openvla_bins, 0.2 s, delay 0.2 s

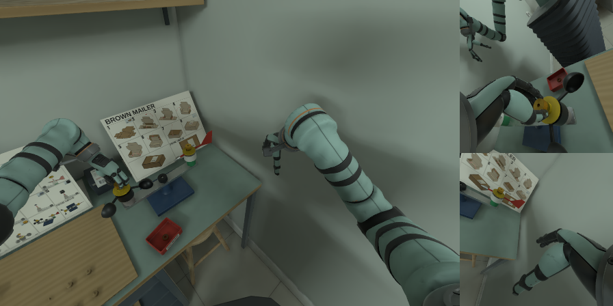R 120 18 541, -1 73 68, -18 -67 72, 81, tips 13 -10 103, 18 89 104, 3 90 105. L -370 102 611, 0 73 68, -97 -17 18, 18, tips 13 -24 104, 20 -55 105, 5 -55 105. Base. Camera 684, 1 -73 -68

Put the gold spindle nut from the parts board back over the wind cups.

128 128 128 128 128 128 255 128 128 128 128 128 128 128 128 128 128 128 128 128 110 112 63 128 135 130 128 124 129 128 124 129 128 128 128
